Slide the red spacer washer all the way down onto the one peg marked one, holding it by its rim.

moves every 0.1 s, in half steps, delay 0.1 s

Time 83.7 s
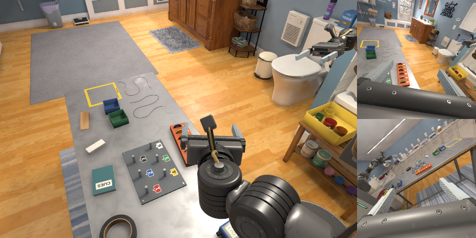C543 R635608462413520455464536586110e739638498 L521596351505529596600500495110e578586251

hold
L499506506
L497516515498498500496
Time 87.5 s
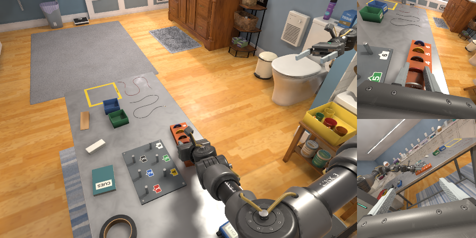C543 R635608462413520455464536586110e739638498 L508664398473553581595500532035e540600286

L500502500500500500493
L500502500500500500504
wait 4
L500496500
L500492500
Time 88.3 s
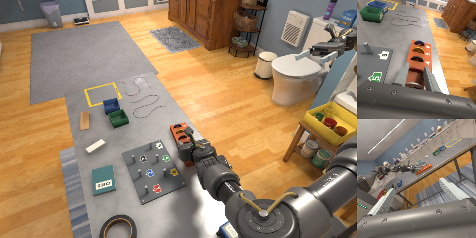C543 R635608462413520455464536586110e739638498 L508664398473553581595500532035e540600286

L500482500
L500476500
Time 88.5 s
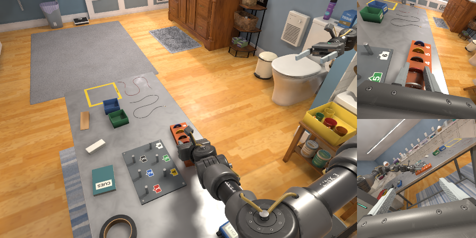C543 R635608462413520455464536586110e739638498 L508663398473553581595500532035e540600286

L500470500
L500470500
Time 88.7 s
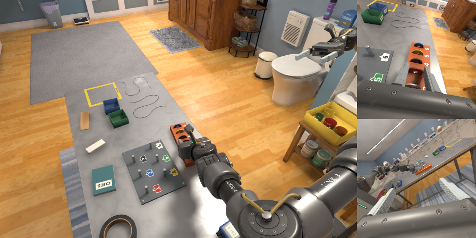C543 R635608462413520455464536586110e739638498 L508659398473553581595500532035e541599285

L499472496496500503500
L497470492492500512500
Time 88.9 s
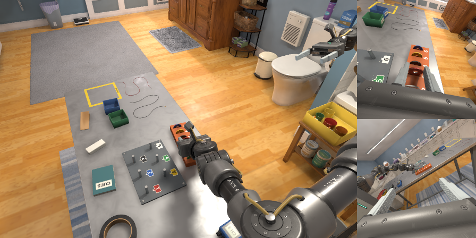C543 R635608462413520455464536586110e739638498 L508657397473553580595501532035e541598284

L486466480479498528500
L478466465463498545500
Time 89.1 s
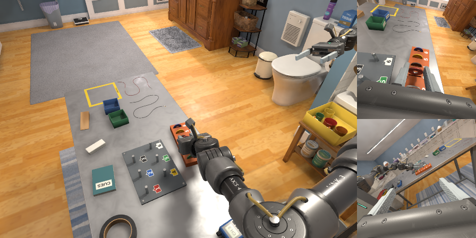C543 R635608462413520455464536586110e739638498 L507654396470554578595506532035e542598284

L469470451445500557500
L463480442429502559500
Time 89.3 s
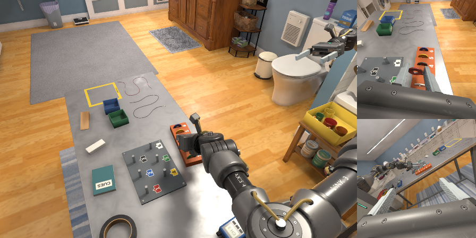C543 R635608462413520455464536586110e739638498 L504651393460559570592527530035e542596283

L458488436420508553500
L456492437416510543500e460496570
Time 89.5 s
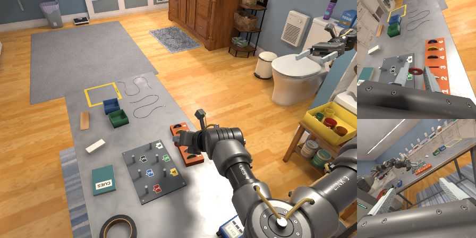C543 R635608462413520455464536586110e739638498 L500649385446567551582556514035e540596287

L464496447430508527500
L473498462448506513500
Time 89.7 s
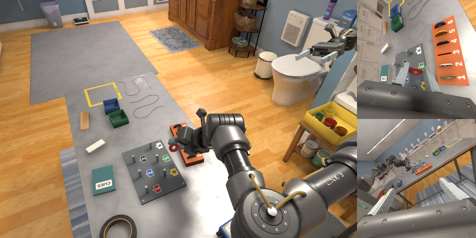C543 R635608462413520455464536586110e739638498 L496648379440571536575566495035e536595293

L480502469460506505500
L483502471464506502500
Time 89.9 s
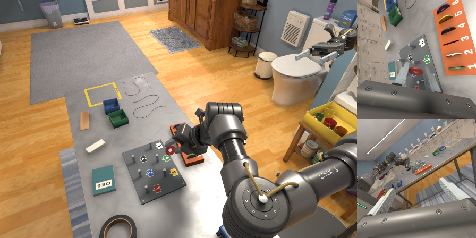C543 R635608462413520455464536586110e739638498 L494648376439574527573566485035e534595297

Re498500500 L483504473464508502500e486476535
L480506467459510499500e488454537
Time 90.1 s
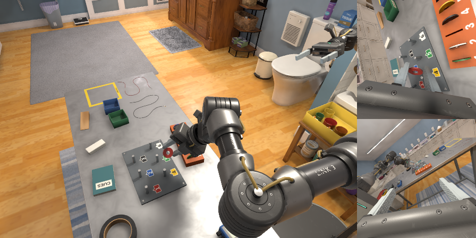C543 R635608462413520455464536586110e739638498 L492649373439577519572564474035e533594300

L475504460455514496500e492436534
L473504454450516491500e493436538
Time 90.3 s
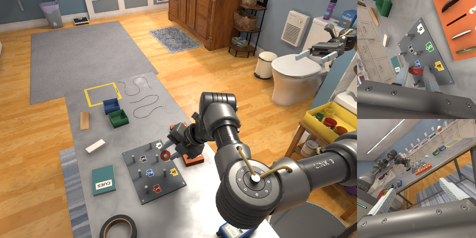C543 R635608462413520455464536586110e738638498 L490649371440579513572561465035e532591302

L470506446447518487500e495436540
L461512432441528474500e495446541
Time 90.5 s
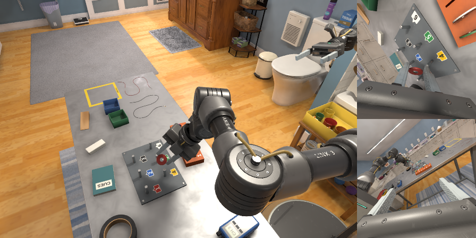C543 R635608462413520455464536586110e738638498 L487650365444583499570547447035e532581307

L453518417436534463500e496458543
R500500500 L458524422448536459500e493480540
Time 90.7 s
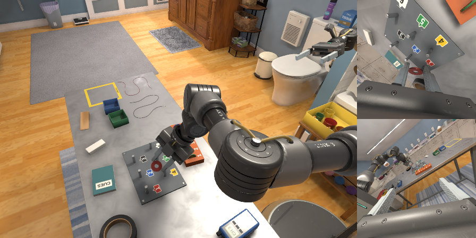C543 R635608462413520455464536586110e738638498 L483651359451586490569531435035e531579309

L467526439463530464500e493494532
L481526463480520477500e494504521
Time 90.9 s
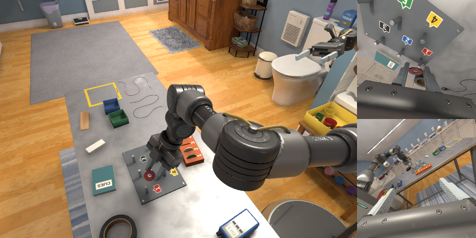C543 R635608462413520455464536586110e738638498 L478654350464591478562506422035e531576315

L491520483492510489500e496504513
L499512494
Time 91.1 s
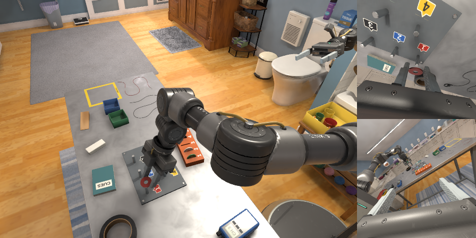C543 R635608462413520455464536586110e738638498 L477657348467591476559500419035e530577316

hold
hold
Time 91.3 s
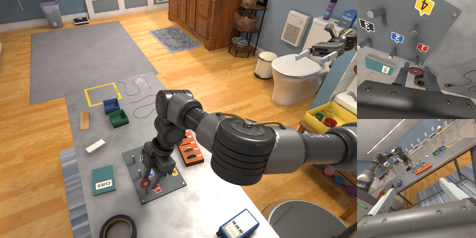C543 R635608462413520455464536586110e738638498 L477657348467591477558500419035e530577316

L500500500
hold
L500504500
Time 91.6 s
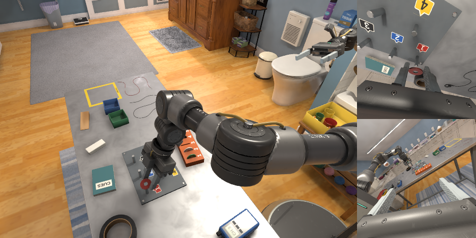C543 R635608462413520455464536586110e739638498 L477657348467591477558500419035e530577316

L500510500
L500514500
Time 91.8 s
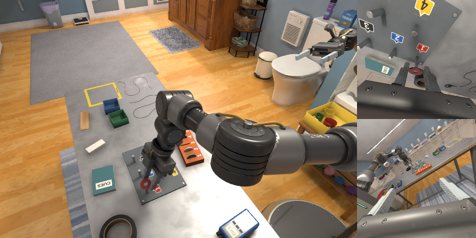C543 R635608462413520455464536586110e739638498 L477658348467591477558500419035e530577316

L500516500
L500516500
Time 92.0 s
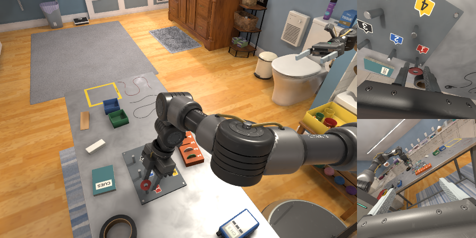C543 R635608462413520455464536586110e739638498 L477660348467591477558500419035e530578316

L500514498
L500516500502500498500
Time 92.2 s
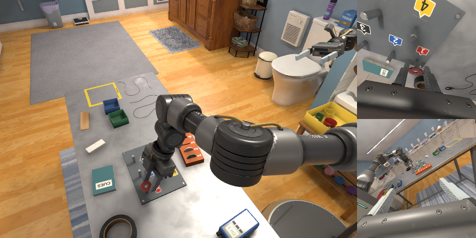C543 R635608462413520455464536586110e738638498 L477661348467591477559500419035e530578316

L500520500505500493500
L500522500506500491500
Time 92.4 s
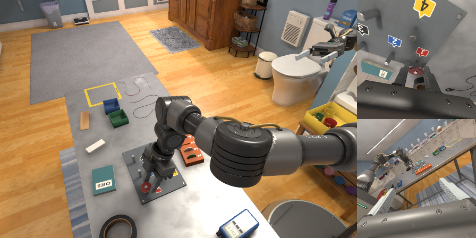C543 R635608462413520455464536586110e738638498 L477663348469592478559500419035e530579316

L500522500508500488500
L500520502510500488500
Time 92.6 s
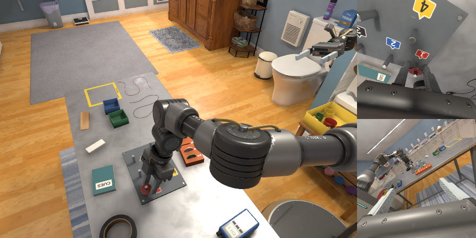C543 R635608462413520455464536586110e738638498 L477665348471594479559500419035e529580316

L502518502508500488500
L502514500507500493500
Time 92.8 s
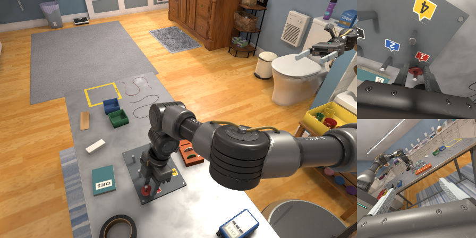C543 R635608462413520455464536586110e738638498 L477668348477596483559500419035e529581316

L500510500505500495500e500494502
L500506500
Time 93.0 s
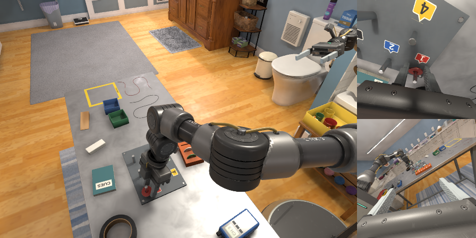C543 R635608462413520455464536586110e738638498 L477669348478596484559500419035e529582316

hold
L502500500
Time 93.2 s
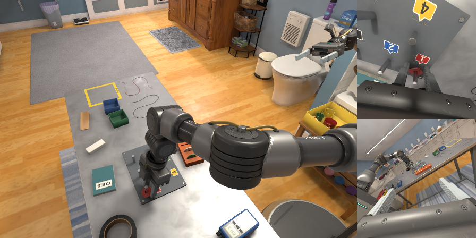C543 R635608462413520455464536586110e738638498 L477669348479597485559501419035e529581316

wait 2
L500500500500500500510
hold
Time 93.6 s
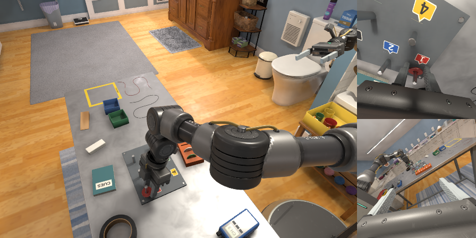C543 R635608462413520455464536586110e738638498 L477669348479597485559501419035e529581316

hold
hold
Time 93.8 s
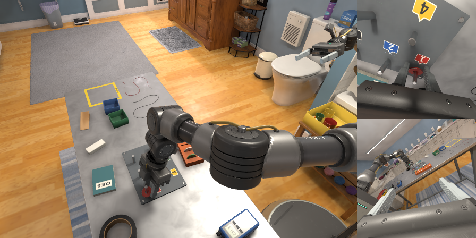C543 R635608462413520455464536586110e738638498 L477669348479597485559501419038e529581316

L502498500
L502488500498500500500
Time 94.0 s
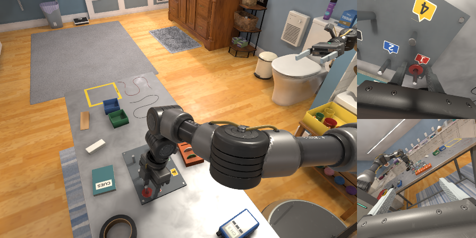C543 R635608462413520455464536586110e738638498 L477669348479597485559500419045e529581316

L504472501496500503509
L507450505492500512500
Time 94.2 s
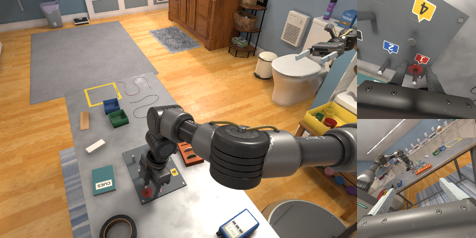C543 R635608462413520455464536586110e738638498 L477669348479596485559500419045e529580316

L510434508485500519524
L512430508482500524500
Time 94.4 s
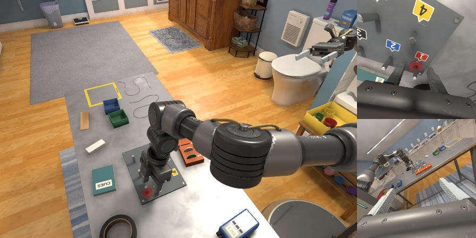C543 R635608462413520455464536586110e738638498 L478662348474595482559500419061e530577316

L512434510480500526521e506456521
L515434514482500526500e510438533
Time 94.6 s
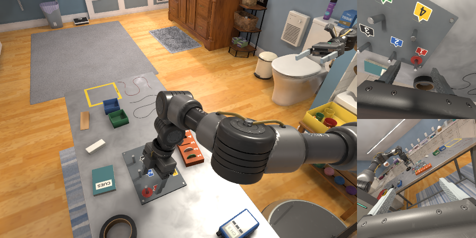C543 R635608462413520455464536586110e738638498 L479657349468592477559500419079e530575317

L515442514485500521500e511438539
L510464508e509460525
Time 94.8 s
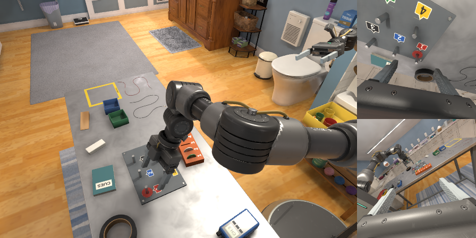C543 R635608462413520455464536586110e739638498 L480651350460587472558500419090e531570319

L504490501496500503500e502488512
hold
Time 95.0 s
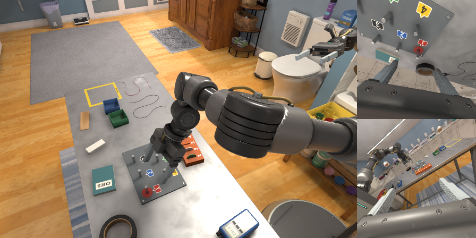C543 R635608462413520455464536586110e739638498 L481646351455584469558501419090e532565323

hold
hold
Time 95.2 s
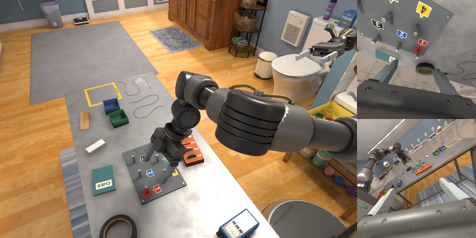C543 R635608462413520455464536586110e739638498 L481646351456584468558500419090e532565323

hold
hold
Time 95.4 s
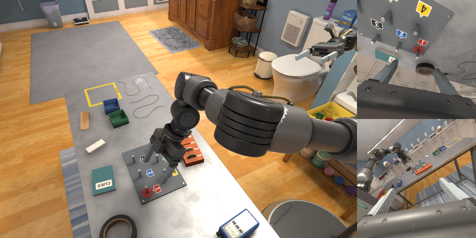C543 R635608462413520455464536586110e738638498 L481646351456584468558500419090e532565323

hold
hold
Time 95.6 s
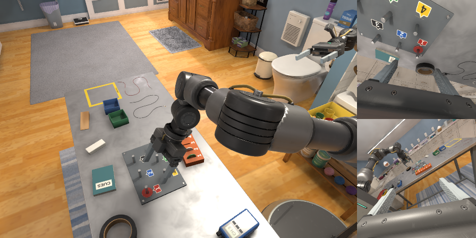C543 R635608462413520455464536586110e738638498 L481646351456584468558500419090e532565323

hold
L500498500
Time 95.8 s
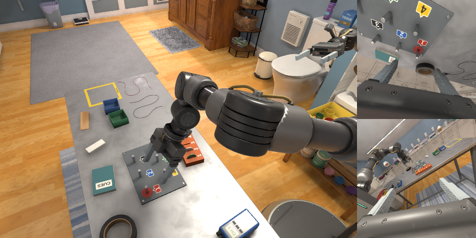C543 R635608462413520455464536586110e738638498 L481646351456584468558500419090e532565323

hold
hold
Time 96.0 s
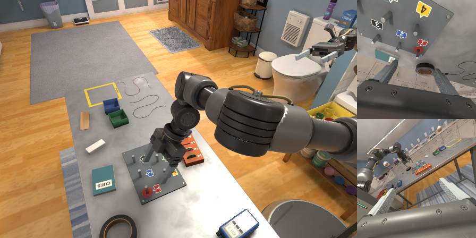C543 R635608462413520455464536586110e738638498 L481646351456584468558500419090e532565323

hold
hold
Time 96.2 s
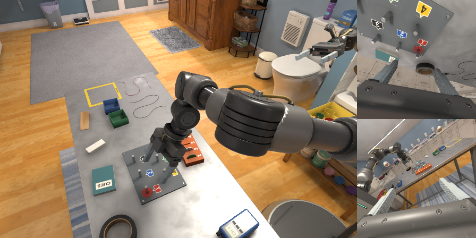C543 R635608462413520455464536586110e739638498 L481646351456584468558500419090e532565323

hold
hold
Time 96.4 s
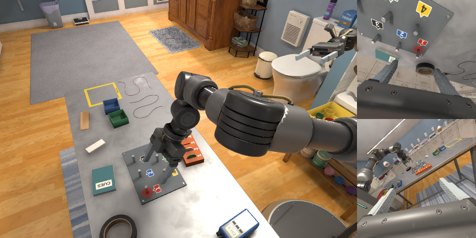C543 R635608462413520455464536586110e739638498 L481646351456584468558500419090e532565323

done
